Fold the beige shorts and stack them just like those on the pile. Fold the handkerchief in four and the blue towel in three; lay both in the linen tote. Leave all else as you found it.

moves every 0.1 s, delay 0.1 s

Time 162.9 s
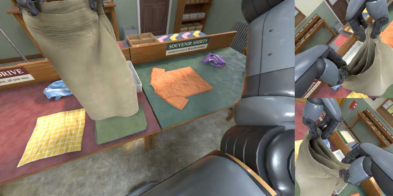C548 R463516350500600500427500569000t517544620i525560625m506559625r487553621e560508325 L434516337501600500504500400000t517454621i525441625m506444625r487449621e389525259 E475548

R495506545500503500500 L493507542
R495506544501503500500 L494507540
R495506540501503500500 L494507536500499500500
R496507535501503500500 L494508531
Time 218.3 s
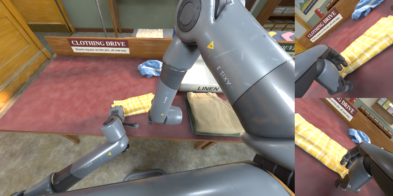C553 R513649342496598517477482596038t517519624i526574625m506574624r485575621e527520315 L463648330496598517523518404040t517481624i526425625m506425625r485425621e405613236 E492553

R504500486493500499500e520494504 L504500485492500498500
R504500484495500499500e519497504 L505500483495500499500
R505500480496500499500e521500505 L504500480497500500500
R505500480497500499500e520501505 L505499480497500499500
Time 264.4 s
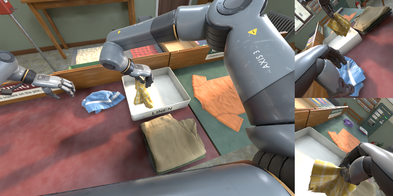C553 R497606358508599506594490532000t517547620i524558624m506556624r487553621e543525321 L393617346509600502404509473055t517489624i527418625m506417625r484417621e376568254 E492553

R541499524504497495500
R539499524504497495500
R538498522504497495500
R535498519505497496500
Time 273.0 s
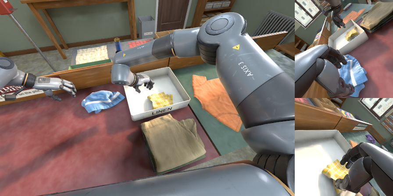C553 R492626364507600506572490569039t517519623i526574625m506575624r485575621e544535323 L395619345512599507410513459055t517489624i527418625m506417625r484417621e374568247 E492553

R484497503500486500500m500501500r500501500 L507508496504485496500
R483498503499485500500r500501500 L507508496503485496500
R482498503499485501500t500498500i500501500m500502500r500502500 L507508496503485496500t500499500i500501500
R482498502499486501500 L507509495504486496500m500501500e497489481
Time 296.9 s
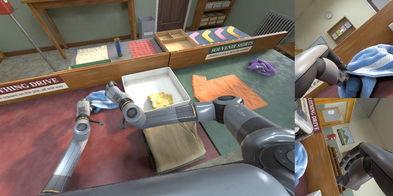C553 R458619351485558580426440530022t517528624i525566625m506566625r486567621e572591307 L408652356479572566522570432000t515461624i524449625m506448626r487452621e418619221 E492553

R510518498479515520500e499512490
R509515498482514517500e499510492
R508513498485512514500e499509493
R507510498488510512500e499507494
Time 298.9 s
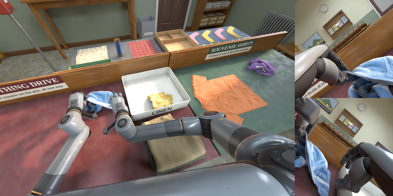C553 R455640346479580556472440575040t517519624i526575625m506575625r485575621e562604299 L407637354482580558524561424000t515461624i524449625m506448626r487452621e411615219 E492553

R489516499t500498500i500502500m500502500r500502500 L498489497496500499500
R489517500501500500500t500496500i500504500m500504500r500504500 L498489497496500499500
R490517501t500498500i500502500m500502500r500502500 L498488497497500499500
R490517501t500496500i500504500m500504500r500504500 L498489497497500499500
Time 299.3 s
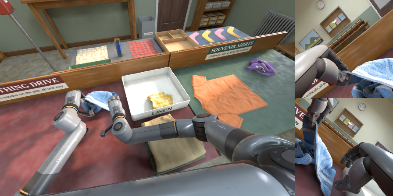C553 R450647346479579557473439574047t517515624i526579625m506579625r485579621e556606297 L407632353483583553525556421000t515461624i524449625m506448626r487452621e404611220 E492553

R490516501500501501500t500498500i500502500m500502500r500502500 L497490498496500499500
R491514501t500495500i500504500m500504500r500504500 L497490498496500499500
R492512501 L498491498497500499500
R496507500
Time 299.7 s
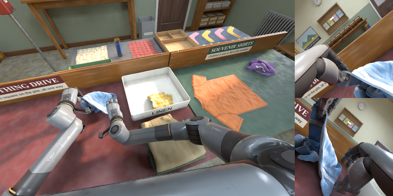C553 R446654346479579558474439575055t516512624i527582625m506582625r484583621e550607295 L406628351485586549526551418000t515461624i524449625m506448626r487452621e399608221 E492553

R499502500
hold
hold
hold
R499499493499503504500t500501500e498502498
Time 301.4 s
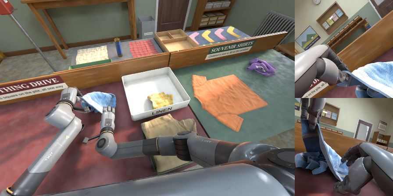C553 R436655336461572558521446582055t517511624i527582625m506583625r484582621e535613283 L406627351485586548526550418000t515461624i524449625m506448626r487452621e398607221 E492553

R494503503498505510500e487494503
R497502505499503506500e491494505
R499501508e495494507
R500501511e497493509
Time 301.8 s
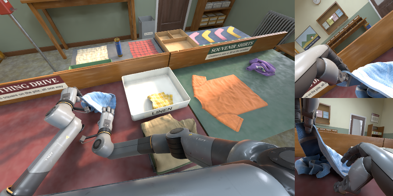C553 R432656337455567559533451581055t517511624i527582625m506582625r484582621e530610285 L406627351485586548526550418000t515461624i524449625m506448626r487452621e398607221 E492553

R500500514500500500500e497493509
R500500517e497492510
R500501518e497491511
R501500518e497492509
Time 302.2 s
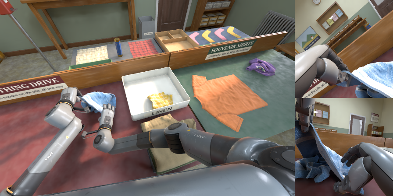C553 R432656343455567559534451581055t517511624i527582625m506582625r484582621e528607288 L406627351485586548526550418000t515461624i524449625m506448626r487452621e398607221 E492553

R501500517e498495506
R501500515e498496504
R501500513
R501500508
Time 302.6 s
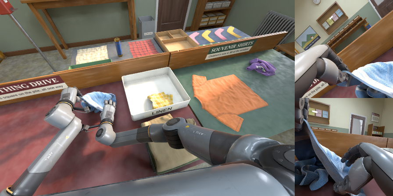C553 R432657350455567559534451581055t517511624i527582625m506582625r484582621e527604291 L406627351485586548526550418000t515461624i524449625m506448626r487452621e398607221 E492553

R500500502
hold
hold
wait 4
R503499500500500498500r500497500
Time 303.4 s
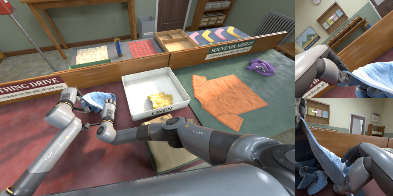C553 R432657352455567559534451581055t517511624i527582625m506582625r484582621e526603292 L406627351485586548526550418000t515461624i524449625m506448626r487452621e398607221 E492553

R506499499500499497500t500505500i500497500m500498500r501494500
R507499499500499496500t500502500i500498500r500498500
R508499499501499496500t500505500i500497500r500496500
R508499499501499496500t501512498i499493499m500496499r500496500
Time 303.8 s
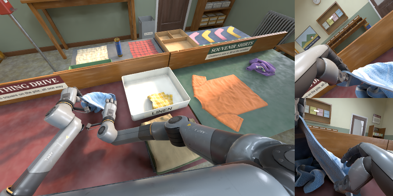C553 R435656352458569559530450581050t517514624i527580625m506580625r485578621e529604293 L406627351485586548526550418000t515461624i524449625m506448626r487452621e398607221 E492553

R508499499500499496500t500501500i500499500m500499500r500498500
R509499499500499496500t500505500i500497500m500497500r500496500
R509499499501498496500t500497501i500500501r500501500
R509499499501499496500t500502500i500498500m500499500r500497500
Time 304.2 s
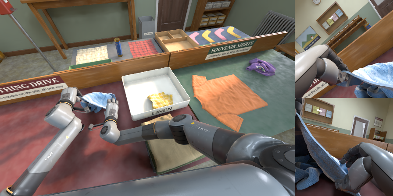C553 R439656351461571559526447581041t517520623i526576624m506578625r485574621e533604295 L406627351485586548526550418000t515461624i524449625m506448626r487452621e398607221 E492553

R508499499500499496500t500506499i500496499m500498499r500497500
R508499499500499497500t500499500i500499500m500498500r500501500
R508499499500499497500t500499500i500499500m500498500r500501500
R507499499500499496500t500501500m500500501r500498500
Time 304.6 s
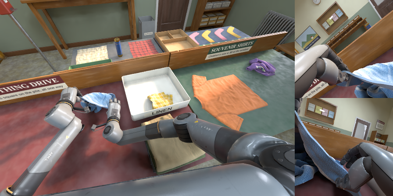C553 R443656351464573558521446581037t517522623i526574624m506575624r485573621e537604296 L406627351485586548526550418000t515461624i524449625m506448626r487452621e398607221 E492553

R506499500501499496500t500506499i500497500m500499500
Rt500501500i500499500r500498500
R501500500t500497501i500501500m500498500r500502500
Rt500496501
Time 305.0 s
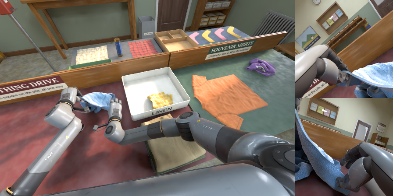C553 R445656351466574558518444581033t517524623i526572624m506574624r485571621e540604297 L406627351485586548526550418000t515461624i524449625m506448626r487452621e398607221 E492553

Ri500501500
hold
hold
R500501500497498499500i500499500
R499503500494497498500t500501500m500499500r500499500
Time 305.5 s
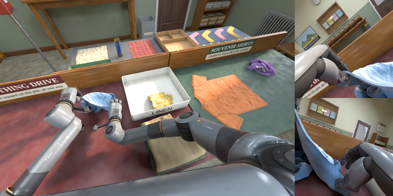C553 R445656351466574558518445581036t517521624i526573624m506573625r485573621e540604297 L406627351485586548526550418000t515461624i524449625m506448626r487452621e398607221 E492553

R499504501494496498500
R499505501494496498500i500499500e504495506
R498504501494496498500
R498504501494497499500t500501500i500499500m500499500r500499500
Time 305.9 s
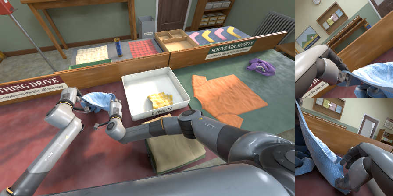C553 R444658351466580549511452587035t517521624i526572624m506572625r485572621e542603299 L406627351485586548526551418000t515461624i524449625m506448626r487452621e398607221 E492553

R499504501493497499500
R499503500494497498500t500503500i500498500m500497500r500497500
R499501499497498499500t500503499i500499500m500499500r500495500
R499501499499499500500t500510498i500495499m500497499r500495500
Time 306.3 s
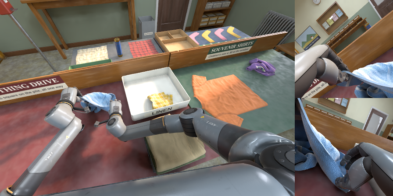C553 R443660351465585540506460591031t517523624i526571624m506570625r485570621e543601301 L406627351485586548526550418000t515461624i524449625m506448626r487452621e398607221 E492553

R499502498t500504500i500496500m500496500
R499502498m500496500r500496500
R500502497t500501501i500498501m500496501
R500501497t500503500i500496500m500495500r500495500
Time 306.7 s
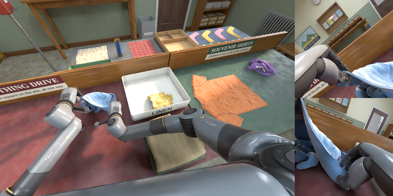C553 R443660350465585539506460592022t517528623i525567624m506566624r486565621e543602300 L406627351485586548526550418000t515461624i524449625m506448626r487452621e398607221 E492553

R500501497t500504500i500495500m500495500
R500501497t500504500i500495500m500494500r500495500
R500501497t500504500i500496500m500495500
Rm500499500
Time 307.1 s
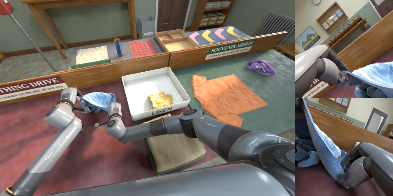C553 R443661349465585539506460591012t517533623i525561625m506560625r486559621e543602300 L406627351485586548526550418000t515461624i524449625m506448626r487452621e398607221 E492553

R501500499t501512496i499493498m500497498r500495500
Rt502522491i499487495m500493497
Rt503528487i499484493m500491496
R500500499t503523489
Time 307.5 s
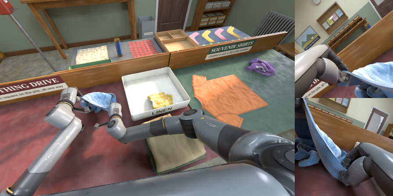C553 R443661348465585539506460591000t517542621i524557623m506556623r487554621e543602300 L406627351485586548526550418000t515461624i524449625m506448626r487452621e398607221 E492553

Rt503523489m500493497
Ri499485494r500499500
Rt503523489m500492497r500498500
Ri499484494
Rt504524488
Ri499484493m500491496
Ri499484493r500499500
hold
L500499500
R501496501501499498500 L500497500
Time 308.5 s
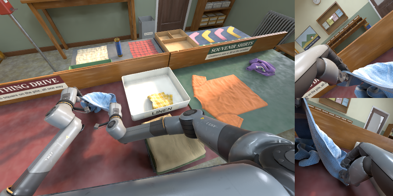C553 R443661348465585539506460591000t517542621i524556624m506555624r487551621e543602300 L406627351485586548526550418000t515461624i524449625m506448626r487452621e398607221 E492553

R503491503502497496500 L500495500500501500500
R504488505502496496500 L500494500501501500500e494495499
R505487506503497496500 L500493500501501500500e495496499
R506485506503497496500 L500493500501501500500e497497499
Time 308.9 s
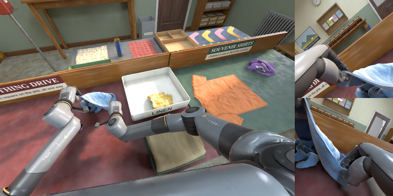C553 R444657349468586540500457591000t517542621i524556624m506555624r487551621e545601302 L406625351485586549525551418000t515461624i524449625m506448626r487452621e396606221 E492553

R506483506503497496500 L500493500501501501500e497498499
R507482507503497496500e510488512 L500493500501501501500
R507481508502497496500 L499492501501502500500
R507478509502496496500 L499491501501502500500
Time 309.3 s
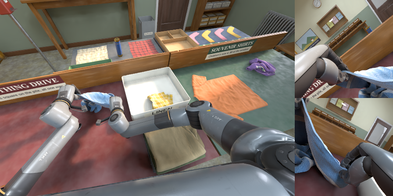C553 R447650352471586543493454588000t517542621i524556624m506555624r487551621e549597306 L405622352485585550523553418000t515461624i524449625m506448626r487452621e395604221 E492553

R506477509503496495500 L500491500502501500500
R507475509503497495500 L500491500
R507474509503497496500e509485510 L500490501501501501500
R505473510504497497500e509484510 L500488501502501501500
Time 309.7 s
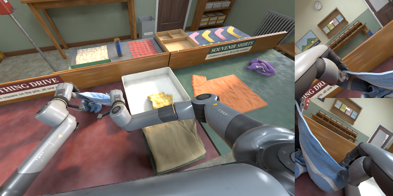C553 R450639356475586544485451586000t517542621i524556624m506555624r487551621e554591310 L405618352486584552522554419000t515461624i524449625m506448626r487452621e394603220 E492553

R504471510504497497500e508485509 L500487501503501500500
R504469510505498498500e508485509 L500486501503501500500
R504467509505498498500e507483509 L500484501502501500500
R503466509505498498500e506483508 L499483502502501500500
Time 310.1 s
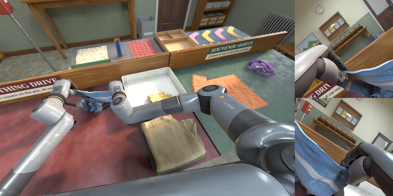C553 R452626361476584549480446582000t517542621i524556624m506555624r487551621e558584314 L405612352487582556520557421000t515461624i524449625m506448626r487452621e392602220 E492553

R502465509505498498500e506483507 L500481502503501500500
R501465508505498497500e505483507 L500481502503501500500
R501465508505498497500e504483507 L500480502503500500500
R500466507505497498500e505484506 L500479502503500500500
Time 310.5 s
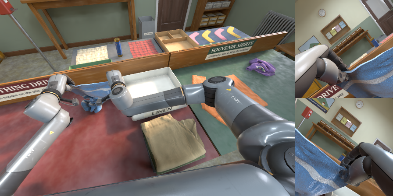C553 R453611365477581555475441577000t517542621i524556624m506555624r487551621e560577318 L405604353488580559519560423000t515461624i524449625m506448626r487452621e390600221 E492553

R500468507505497498500e503483506 L500479502503501500500
R499469506505498498500 L500480501503501500500
R499470505505498498500 L500481501503501499500
R499472504504498499500 L499481501503500500500
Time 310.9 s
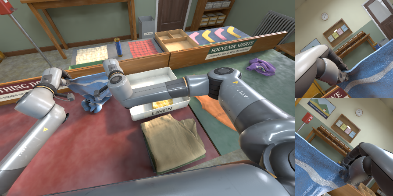C553 R453597368478577559470437571000t517542621i524556624m506555624r487551621e561570320 L405595354488577563519564425000t515461624i524449625m506448626r487452621e388598223 E492553

R499474504503499500500e501488503 L500481502503500501500
R500477503503500501500e500488503 L500480502503500501500
R501479502503500501500 L500479502503500500500
R500479502503500501500 L500479502503500500500
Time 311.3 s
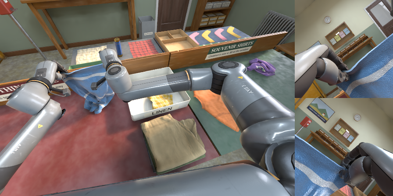C553 R452587370477574563469433568000t517542621i524556624m506555624r487551621e562565321 L405587355488574566518567428000t515461624i524449625m506448626r487452621e387597225 E492553

R500479502503500501500 L500479502503500501500e494493506
R501479502502500501500 L500479501503500501500
R501479501502500502500 L501479501503500501500
R501479501503500502500e499490502 L501479502503500501500
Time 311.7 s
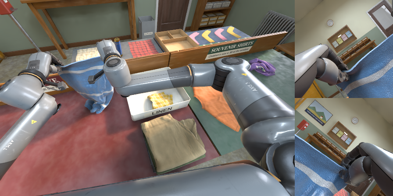C553 R452577371476572565470430565000t517542621i524556624m506555624r487551621e563562322 L405577356488571569518570431000t515461624i524449625m506448626r487452621e385594227 E492553

R501480502503500501500 L500480502
R500480502503500501500 L500480501503499500500
R500481501503500501500 L500480501503500501500
R500482501503500501500 L500482502503500501500
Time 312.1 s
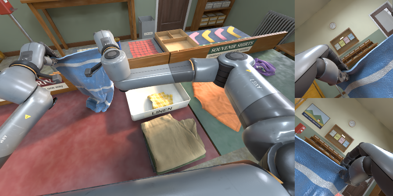C553 R452568372474568569472427562000t517542621i524556624m506555624r487551621e563558323 L405568357487568572518573434000t515461624i524449625m506448626r487452621e383592230 E492553

R500482501503500501500 L500483502503500501500
R501483501503500501500 L500484501503500501500
R501486501502500501500e500491501 L501485501503500500500
R500491501e499493501 L501491500502500500500
